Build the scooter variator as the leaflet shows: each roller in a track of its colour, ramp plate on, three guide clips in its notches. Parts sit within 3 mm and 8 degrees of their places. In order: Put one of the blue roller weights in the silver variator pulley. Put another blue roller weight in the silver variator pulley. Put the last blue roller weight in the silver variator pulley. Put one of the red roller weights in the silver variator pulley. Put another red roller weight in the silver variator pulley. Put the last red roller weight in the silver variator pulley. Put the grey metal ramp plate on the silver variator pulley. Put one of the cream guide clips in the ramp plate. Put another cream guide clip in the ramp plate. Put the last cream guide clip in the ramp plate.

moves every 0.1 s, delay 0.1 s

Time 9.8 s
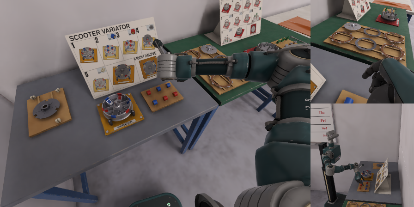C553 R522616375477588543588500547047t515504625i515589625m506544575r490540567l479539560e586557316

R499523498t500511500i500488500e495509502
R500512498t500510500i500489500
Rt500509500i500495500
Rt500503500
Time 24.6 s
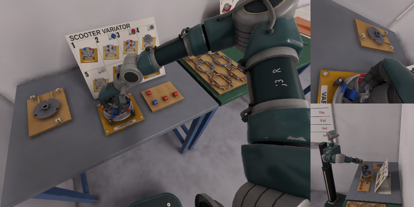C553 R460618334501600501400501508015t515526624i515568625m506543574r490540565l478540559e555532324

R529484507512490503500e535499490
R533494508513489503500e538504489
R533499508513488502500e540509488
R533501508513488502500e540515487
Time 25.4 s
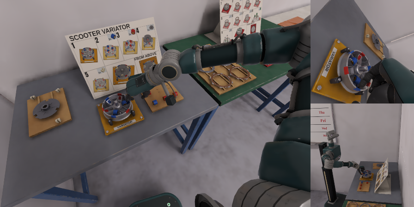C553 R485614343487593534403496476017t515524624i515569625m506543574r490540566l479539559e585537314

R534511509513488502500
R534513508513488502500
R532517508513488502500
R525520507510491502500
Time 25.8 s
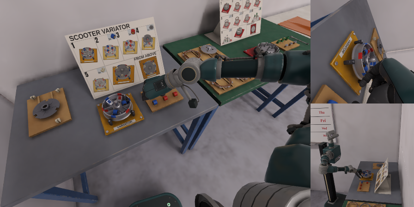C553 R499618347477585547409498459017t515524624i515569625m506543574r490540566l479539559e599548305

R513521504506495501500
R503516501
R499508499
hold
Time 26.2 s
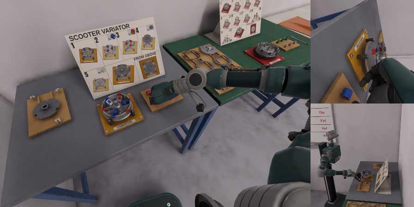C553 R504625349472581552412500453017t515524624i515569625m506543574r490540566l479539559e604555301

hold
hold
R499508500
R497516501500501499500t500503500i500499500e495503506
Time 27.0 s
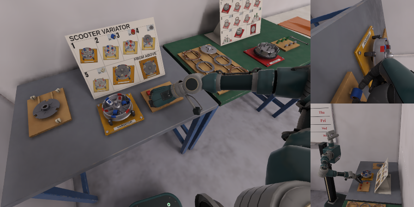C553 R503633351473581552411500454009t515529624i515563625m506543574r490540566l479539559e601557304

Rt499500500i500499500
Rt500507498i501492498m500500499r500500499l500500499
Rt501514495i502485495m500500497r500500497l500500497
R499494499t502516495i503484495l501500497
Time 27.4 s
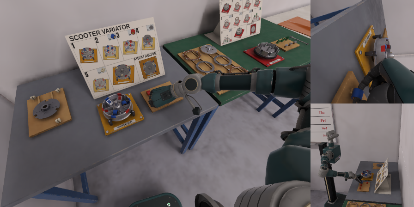C553 R503633351473581552411500454005t515532624i516561625m506543573r490540566l479539559e600557304

R499483499m500500497r500500497
R495470498500499499500t501513496m500500497r500500497l501501498
R488461497497497497500i501487495m500500497r500500497l500500498
R476460497494494494500t501511497i501489496m500500497r500500497l500500498
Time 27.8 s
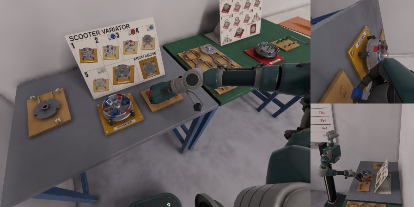C553 R502625351474582552412501453004t515532624i517560625m507543569r490540562l479540555e601555303

R464467497491491492500t501510497i501490496m500500497r500500497l500500498e467479527
R456477497489489490500t501509497i501491497m500500497l500501498
R454484497488488489500m500500497r500501498l500501498
R454488496488487489500t501510497
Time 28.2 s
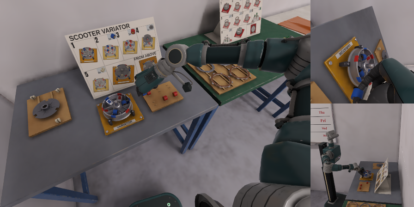C553 R488613350478590537419504442005t515532624i516560625m507544566r490540558l479540553e590546313

R455491495488487489500t502511497i502489497m500501498r500501499l500501499e439495528
R454493496488488489500t502512497i502488496r499501499l500501499e434496524
R453495496488488489500m500501499e430499519
R453500496488488489500t501512497r500501499e426506514
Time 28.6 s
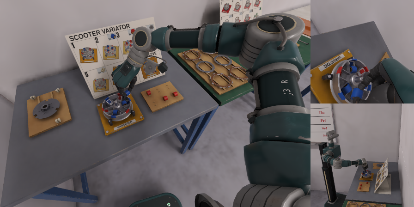C553 R470610348487598517431504427005t516532624i516560625m507545563r490541557l478542551e565544324

R454503496489488489500t501511497i502489497r500501499
R463509496491490492500t501510497i502490497r500502499
R477516496495494495500t500509497i501491497e461524500
R492517498498498498500t501508498i501492497e483521500
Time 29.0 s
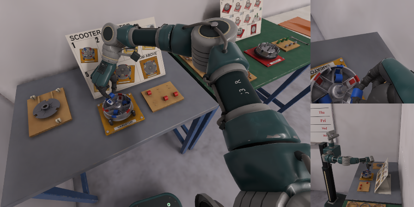C553 R455612346499600501444500417006t516532624i516560625m507545563r490543556l478542551e537548328

R499510499t501507498e494511500
Rt501508498e498504500
Rt501509497i501491497
Rt501511497i501490497
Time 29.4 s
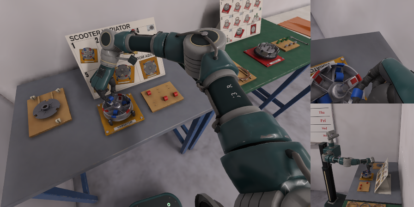C553 R453616346500600500445500417006t516532624i516560625m507545563r490543556l478542551e533553328

R499501499
R499506500500501500500t501512497i502489497
R499512500499502500500t501511497
R499517500t501510497
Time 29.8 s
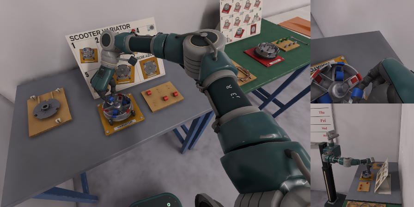C553 R453618346500600500444500417005t516532624i516560625m507545563r490543556l478542551e533554328

R499517500499501501500t500507498i501492497
R499514499t500502499i500497499
R500510499t500499500i500501500
Ri500502500
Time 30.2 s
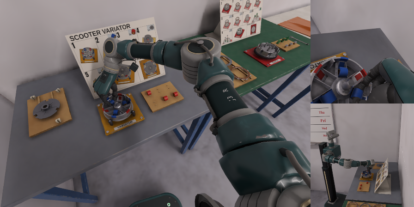C553 R453624346499600499443498418007t515531624i516561625m507545563r490543556l478542551e532559328

Rt500499500i500502500
Rt500498500i499502500
R499500498t500497500i499503500
Ri500503500m500500502r500499502l500499501
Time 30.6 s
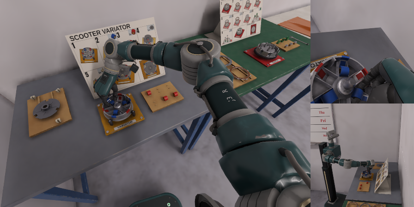C553 R453625346499600499443498418010t515529624i515563625m507545563r490543556l478542551e532559328

Ri500503500m500500504r500500504l501497503
Rm500499504r500499504l501498505
Rm500499507r500497504l500499503
R500494499m499500504r500498504l500500502
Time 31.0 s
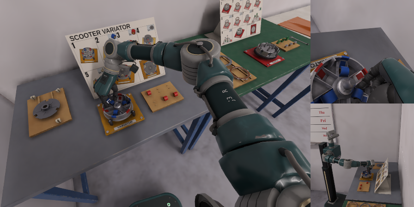C553 R453625346499600499443498418013t515528624i515567625m507544567r490542560l479539555e532559328

R500484499m499501504r500499505l500500502
R505474501502502501500t500497500i500502500m500500502r500501503e511483502
R515469504505504504500m500500502r500500502l501500502e527476502
R526473508508507507500m500500502r500500501e547480500
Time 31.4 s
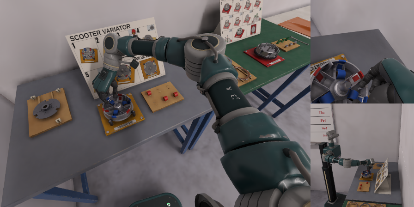C553 R455618347498600501442499419015t515526624i515568625m506544572r490541565l478539557e534557328

R535485511510510509500m500500502l500500502e558489497
R538494513511511510500
R538500513512512510500l500500501
R537503512512511510500
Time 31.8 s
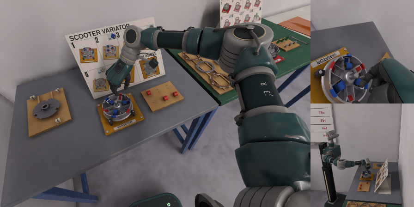C553 R468612352486598516431502428017t515525624i515569626m506544574r490540566l478539559e555550327

R538506512512511510500e554504482
R538508512512511510500
R538510513512512510500
R537514512511511510500
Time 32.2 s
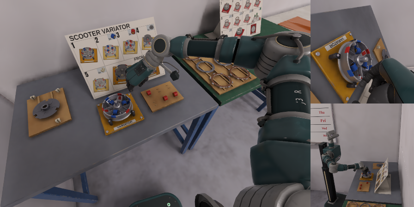C553 R483614359477591535420503440017t515525624i515569626m506544574r490540566l478539559e577551320

R536518512511511510500
R528521509509508507500e528516480
R516522505506505504500e513510490
R504517501e502508498
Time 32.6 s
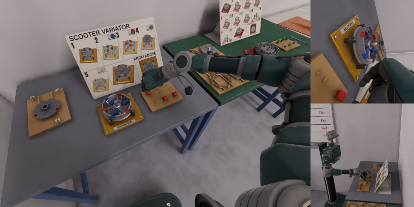C553 R495622364473582550412500452017t515525624i515569626m506544574r490540566l478539559e592558311

R500510499
hold
R500499499
hold
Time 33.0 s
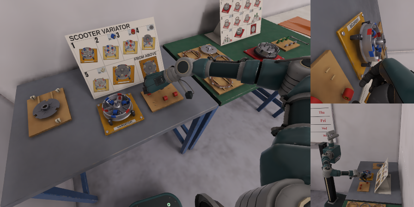C553 R496625364473581552412500453017t515525624i515569626m506544574r490540566l478539559e594559310

R499500499
R498508500500501500500
R497516501t500501501i500497500
R495518503500501501500t500504501i500495500
R495514505500501501500t500504500i500495500
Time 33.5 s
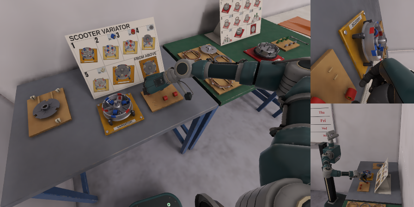C553 R496629365473581552411500454017t515525624i515569626m506544574r490540566l478539559e593561311

R497508503t500506500i500495500
Rt500502499i500498499
Rt500507498i500493498m500500499r500500499l500500499
Rt501513496i502487496m500500497r500500497l501500498
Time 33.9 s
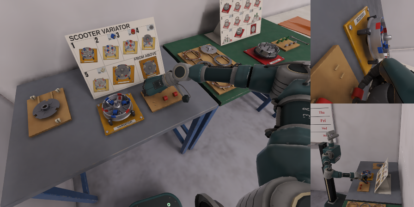C553 R495633366473581552411499454008t515530624i516563625m506544574r490540566l478539559e591564311

Rt502519494i503482494l501500497
R499494499t502519494i503482494m500500497r500500497
R499483499m500500497r500500497l501501497
R497470496499499499500t502517494i503484494m500500497r500500497e502483500
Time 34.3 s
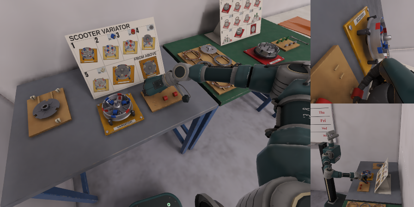C553 R495632366473581552411499454004t515533624i516560625m506544571r490540563l479539557e591564311

R492460492497496496500t501515495i502486495m500500497r500500497l500500498e498477503
R485460486494493494500t501513496i502487495m500500497r500500497l500500498
R479468480491490491500t501511497i502489496m500500497l500500498
R475478477489488489500m500500497r500501498l500501498e473483517
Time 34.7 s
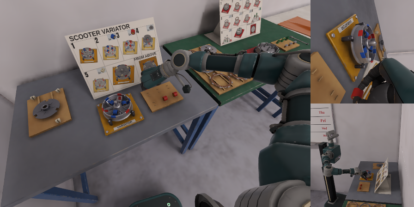C553 R492619364474584547413501450004t515533624i516560625m507544567r490540559l479540554e590556313

R473483476488488489500t501510497i502490497m500500497e468483518
R473488476488488489500i501490497m500501498l500501499e464486518
R474491475488488489500r499501499l500501499e462491517
R473493475488487489500e459493516
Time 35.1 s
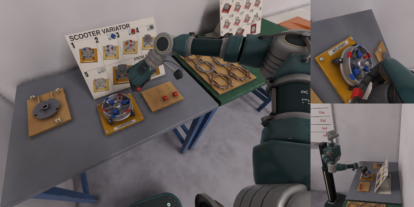C553 R482611354480594529423504436005t515532624i516561625m507544563r491541557l479541552e578549320

R473496475488487489500i501490497r499501499
R473499475488487489500r500502499
R473502475488488489500t501509497
R478508479490490491500
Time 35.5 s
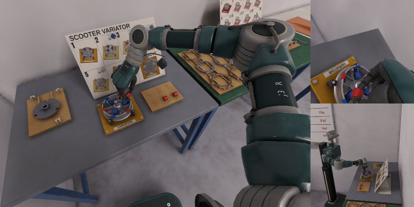C553 R473610344492599510437503422005t515533624i516561625m507545563r490542556l478541551e561547326

R486516487494494494500
R494517494e487508502
hold
Rt501511497i502489496
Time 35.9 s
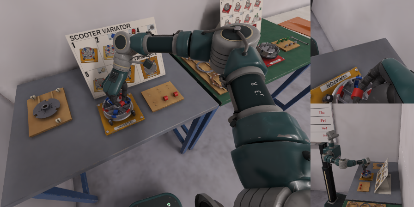C553 R467615338500600500445500416005t515532624i516561625m507545563r490543556l478541551e549551328

hold
R499500499500499500500
Rt501513496i501488496
Ri502488496
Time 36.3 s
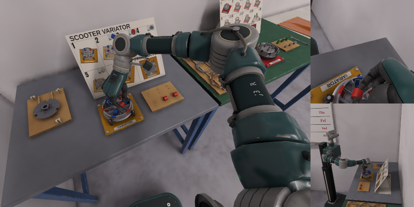C553 R467616338500600500445500416005t515532624i516560625m507545563r490543556l478541551e549551328

R500501499t502514496
R500506498499501501500
R500513498498502501500
R500517499498502501500t501513497
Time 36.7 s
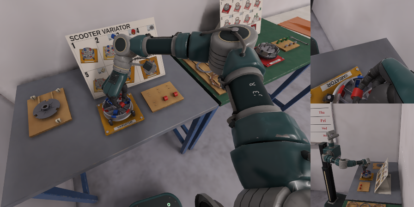C553 R467617338499600499445499416005t516533624i516560625m507545563r490543556l478541551e549551328

R500518499t501509497i501491497
R500515499t500503499i500497499
R500510498t500500499i500501500
R499505498t500499500i500501500
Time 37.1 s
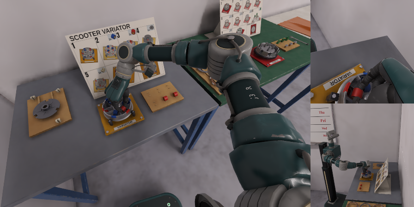C553 R467624337499600497444497417006t515532624i516561625m507545563r490543556l478541551e549556328

Rt500498500i500502500e499498500
Rt500498500i500502500
Rt500498500i500502500
hold
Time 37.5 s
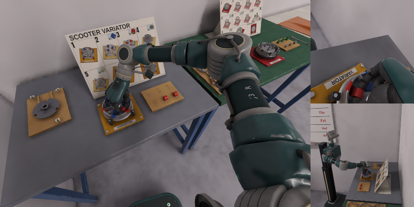C553 R467624337498600497444497417009t515530624i516563625m507545563r490543556l478541551e549555328

Rt500499500i500501500m500499503r500499502l500499501
R500494499t500498500i499502500m500499506r500496504l501497503
R500484499m500498507r500499505l501498505
R506473501502502502500t500496500i499504500m500498504r500499503
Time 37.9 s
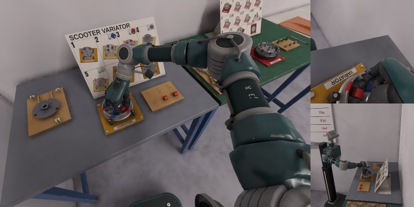C553 R467624337499600497444497417011t515528624i516565625m507544566r490541558l478540552e549555328

R516467504505505504500m500499504r500500502l500500502
R530472508508508506500r500500502l500500502e545483491
R539483511510510509500r500500502e556487485
R544495512511511510500m499501502r500500502l500500502
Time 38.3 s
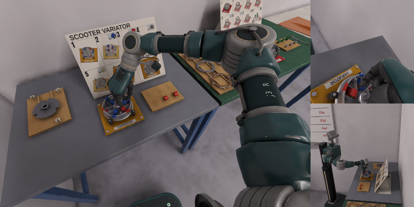C553 R473613340494600504439499421016t515525624i515569625m507542572r490541562l479539556e560549326

R545501513512512510500r500500502
R544503513512512510500r500500502l500500502
R544505513512512510500r500500502e555508467
R544508512512512510500e551509464
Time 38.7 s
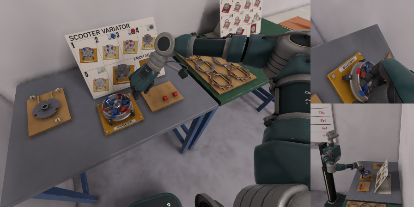C553 R490612346482596522427502432017t515525624i515570625m506543574r490541564l478539558e584550316

R544511512513512510500e546511462
R543516512512512510500
R542518512512511509500
R533520510509509507500
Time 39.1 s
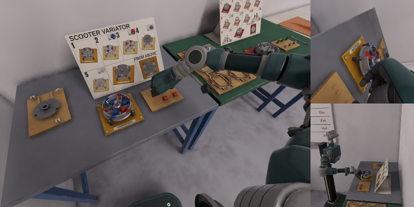C553 R508616352474587542416501446017t515524624i515570625m506543574r490541566l478539559e603554302

R518522505505505504500
R505518501
R500510500501500500500
hold
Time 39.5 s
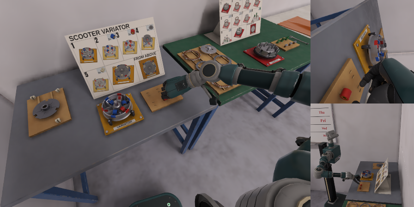C553 R517625356472581551412499453017t515524624i515570625m506543574r490541566l478539559e608559294

hold
hold
R497507499500501500500
R496516501500502500500t500501500i500498500
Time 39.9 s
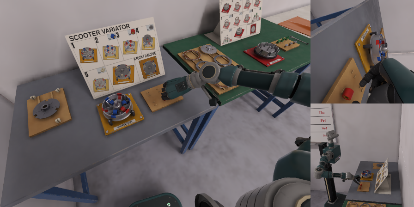C553 R517625356472581552412500453017t515524624i515570625m506543574r490541566l478539559e609559294

R495519503500502500500t500507500i500496500
R495515505t500508500i500496500e493502509
R496508503t500503500i500495500e495501506
Rt500502500i500495500
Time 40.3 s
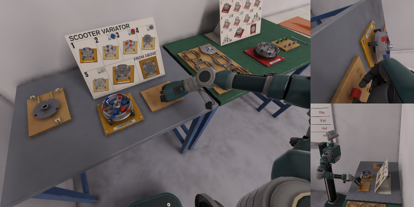C553 R516632357473581552411499455010t515530624i515567625m506543574r490541566l478539559e606561297

Rt500502501i500495500
hold
Rt500503499i500495499
R499495499t501509496i502489496m500500497r500500498l501501498
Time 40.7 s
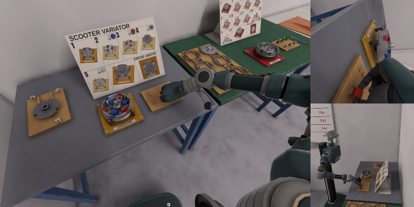C553 R515633358473581552411499455006t515532625i515563626m506543574r490541566l478539559e606561298

R499486499t501511496i502487496r500500497
R496474498500501499500t501509497i502490497m500500497l501501497
R492464498498502499500t501513496i502488496m500500497r500500497
R482461497495505499500m500500497r500500497l500500498
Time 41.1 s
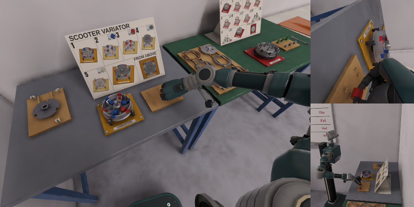C553 R515628358474581552411500455005t515532624i516560625m506543571r490541563l479540557e607559297

R469466496491508498500t501514496i501487496m500500497r500500497l500500498e485481517
R459474495488510497500m500500497r500500497l500500498e474476527
R455481494486511497500
R454486494486511497500t501511497i502488496m500500497r500501497l500501498
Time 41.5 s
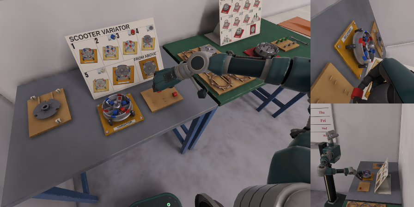C553 R504615357481587545407498464004t515533624i515560625m506544567r490541560l479540554e601552303

R454488494486511497500t501509497i502490496m500500497l500501498
R454491494486512497500t501508498i502491497l500501498e460482526
R454493494486512498500t501508498i501492498m500501498r499501499e457484524
R454496494486512498500t501510497i501491497l500501499e456485521
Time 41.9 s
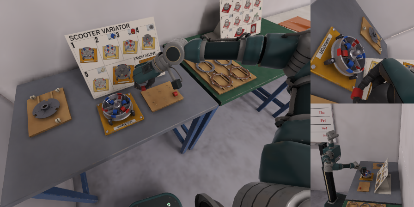C553 R487610354491595529402497480005t515532624i516560625m506544564r490542557l478541552e586543314

R455499495486512497500t501511497i501490497r500501499e454490519
R456501495486511497500t501510497r500501499e453494517
R457505495486511497500i501491497e456499514
R466511495490509498500e463504511
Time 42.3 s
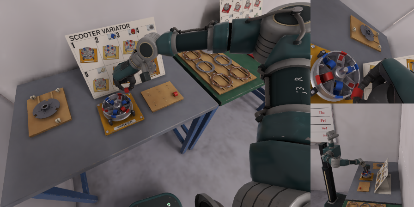C553 R469610352498599510400498497005t515532624i516561625m506545563r490543556l478542551e567538322

R480516497495505499500t501509497e478509507
R494515498t501509498e493508503
hold
Rt501510497
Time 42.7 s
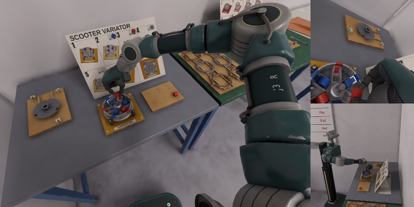C553 R461615350501600500400501505005t515532624i516561625m506545563r490543556l478542551e558540325

R499500499500500500500
Rt501509497
hold
R499500498
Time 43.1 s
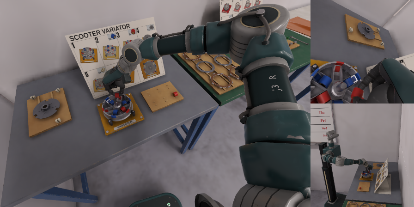C553 R460616351500600500400500505005t515533624i515561625m506545563r490543556l478542551e557541326

R499506498500501501500
R499512498500501502500t501511497i502489497
R500517498500501502500
R500517498t501508498i501492498
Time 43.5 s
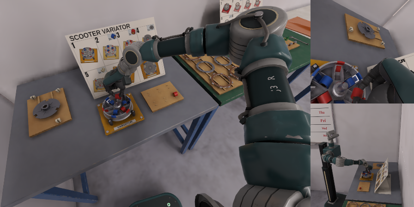C553 R460618350499600500400499506005t515532624i516561625m506545563r490543556l478542551e557542326

R499515498t500503499i500497499
R499510498t500499500i500501500
R499505499t500498500
Rt500498500i500502500
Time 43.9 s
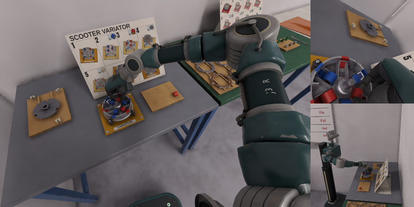C553 R460624350498600500400498507007t515532624i515562626m506545563r490543556l478542551e557546326

Rt500498500i499502500
Rt500498500
Ri500503500m500500502r500499502l500500502
Rt500498501m500499507r500498506l501498505
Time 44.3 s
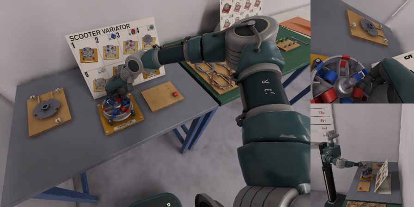C553 R460625350498600500400498507010t515529624i515564626m506545563r490543556l478542551e557546326

Rm500499505r500499505l501496505
R499494498t500499500m500498505l501498505
R500485498m500499504r500498503l500500503e503490498
R505475499502499501500t500497500i499502500r500498504l500500503
